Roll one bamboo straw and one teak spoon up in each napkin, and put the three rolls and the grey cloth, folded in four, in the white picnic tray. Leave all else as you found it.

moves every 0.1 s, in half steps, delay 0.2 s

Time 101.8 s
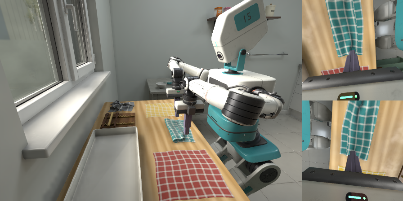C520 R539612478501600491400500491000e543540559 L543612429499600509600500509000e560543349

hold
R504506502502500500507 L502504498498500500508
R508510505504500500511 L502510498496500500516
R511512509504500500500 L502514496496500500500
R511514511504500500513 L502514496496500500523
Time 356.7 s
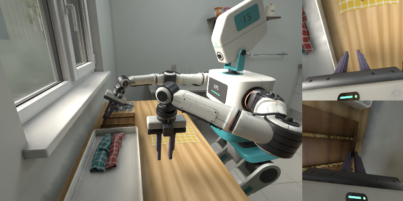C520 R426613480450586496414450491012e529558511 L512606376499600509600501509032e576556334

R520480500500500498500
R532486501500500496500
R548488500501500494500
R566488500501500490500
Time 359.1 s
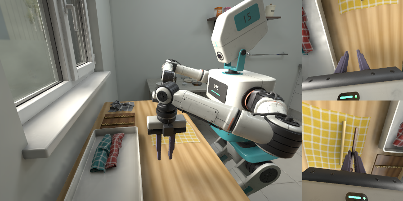C520 R512611454485599499402485491012e532542530 L512606376499600509600501509032e576555334

R513518487
R509514491
R505508494
R502502498
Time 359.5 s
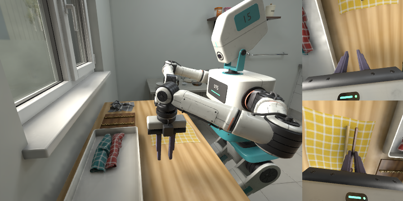C520 R515615451486599499401486491012e532543527 L512606376499600509600501509032e576555334

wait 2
R500500500
R500504500500500498500
R500510500
R500512500500500498500
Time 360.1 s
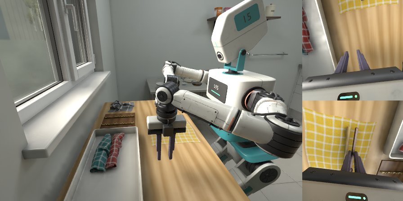C520 R516616451486599499401486491012e531544526 L512606376499600509600501509032e576555334

R500512500500500496500
R500512500501500494500
R500510500501498494500
R500510500500500496500
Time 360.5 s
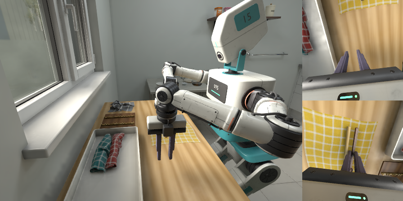C520 R516618451488599499401488491012e531545526 L512606376499600509600501509032e576555334

R502510500500500496500
R500508500500500496500
R500504500
R500502500
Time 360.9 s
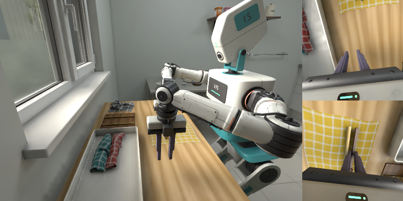C520 R516620451492600500401492490012e530547525 L512606376499600509600501509032e576555334

hold
hold
R498500500500500500506
hold
R498500500
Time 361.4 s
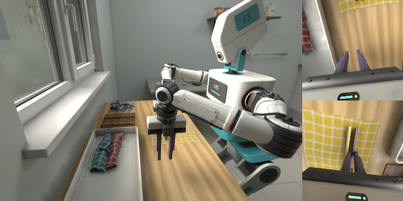C520 R516621451493600500401493490012e530548525 L512606376499600509600501509032e576555334

hold
hold
hold
hold
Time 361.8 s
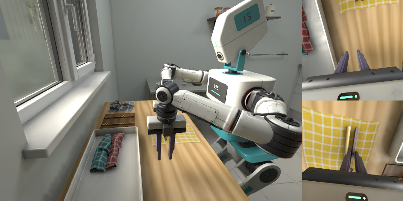C520 R515621451493600500401493490018e530548525 L512606376499600509600501509032e576555334

hold
R500492500 L500500504
R500482500 L499500508
R500476502 L499500510
R500476502500500500503 L499500510
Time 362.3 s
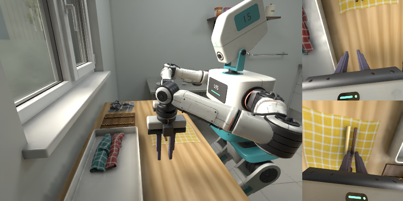C520 R516620451493600500401493490018e530548525 L511606377499600509600501509032e576555334

R495478508 L499500512
R489480515498500498506 L499500516
R484484523 L498502526
R481490528498500498500 L495504536
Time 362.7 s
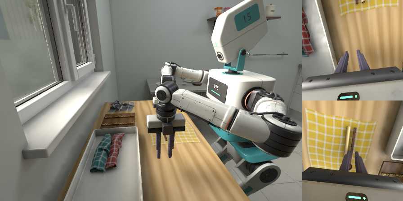C520 R515615451493600500401493490018e531545526 L511606379499600509600501509032e575555335

R479496532496500496500 L491508549
R477500536496500496504 L490512563
R474504540496500496500 L489514573
R474506542496500496500 L489516577
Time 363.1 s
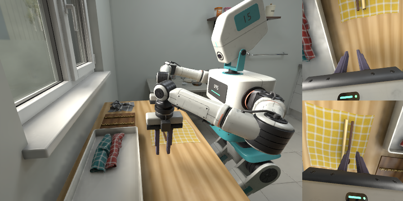C520 R511613457495600497401495491024e532546532 L510607387499600509600501509032e570555338

R472508544496500498500 L486518581
R472510542496500498503 L486518581e458494544
R474510538496500496500 L487518575
R479510532 L488518567
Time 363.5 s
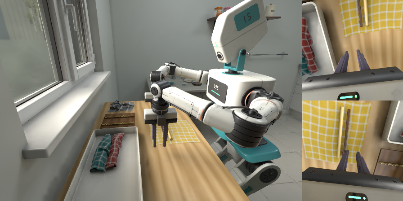C520 R506614465498600495400498491028e533548541 L508610402499600508600500509032e561556346

R484508525498500498500 L491520555
R489508515 L494516544
R495508508 L497514530
R498510502 L498514520
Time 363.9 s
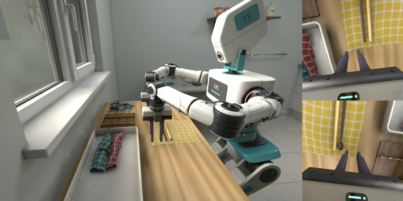C520 R500616474501600492400500490031e534551546 L505615419499600508600500509032e553556355

R500508500 L499512514
R500506500 L499510508
R500504500 L500506504
hold
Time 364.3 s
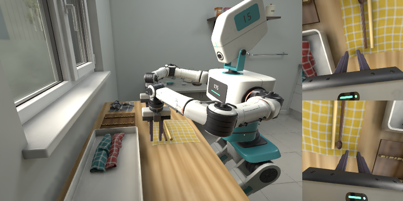C520 R500618475501600492400500490031e534552547 L505618424499600509600500509032e551557359

hold
hold
R502504500 L500504500
R502508500 L500508500
R500512500 L500510500
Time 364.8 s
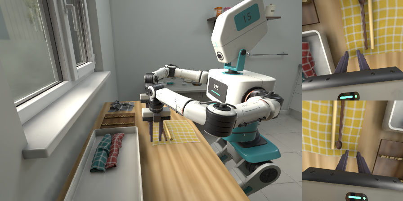C520 R500618475501600492400500490031e534552547 L504619425499600509600501509032e550557359

R500512500 L498510500
R500510500 L498510500
R500506500 L500508500
R502504500 L500504500
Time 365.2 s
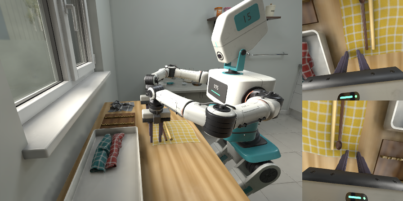C520 R500621475501600492400500490031e534553547 L504621425499600509600501509032e550558359

hold
hold
hold
L500502500
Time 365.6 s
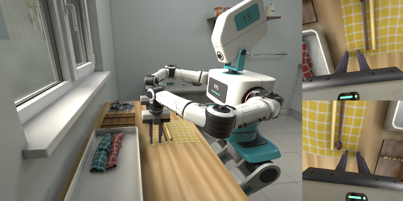C520 R500621475501600492400500490031e534554547 L504621425499600509600501509032e550559359

R500504500 L500504500
L500506500
R500506500
hold
hold
R500508500500500500497 L500508500500500500496
hold
R500506500 L500506500
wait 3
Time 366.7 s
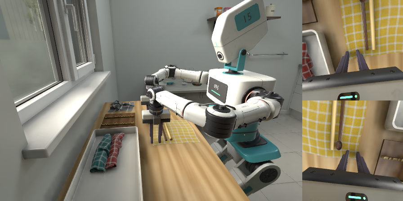C520 R500622475501600492400500490028e534554547 L504621425499600509600500509028e550559359

R500506500500500500496 L500508500500500500496
hold
R500508500498500500497 L502508500500500500497
R502508500
R502506500500500500496 L502508500500500500496
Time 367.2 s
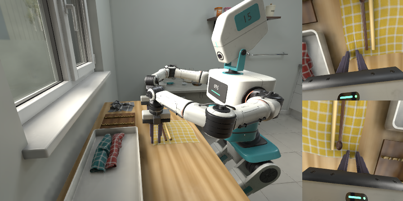C520 R500622475501600492400500490022e534554547 L504621425499600509600500509022e550559359

R502508500
R502508500500500500496 L502508500500498500497
R504506500 L504508500
R502506500500500498496 L502510500500500500496
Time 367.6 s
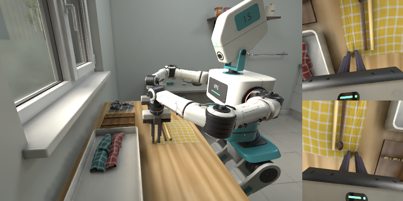C520 R501621475500600492400500490014e534554547 L505621425499600508600501509014e550559359

R502508500 L504510500
R502508500500500500497 L502510498500500498497
R504508500 L502510498
R504508502500500500497 L502510498500500500497
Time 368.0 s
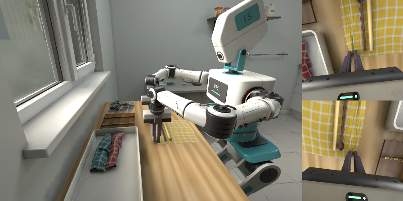C520 R501621475501600492400500491005e534554547 L506621425498600509600501510006e550559359

L504510498
R502510502
R504510502 L504510498
hold
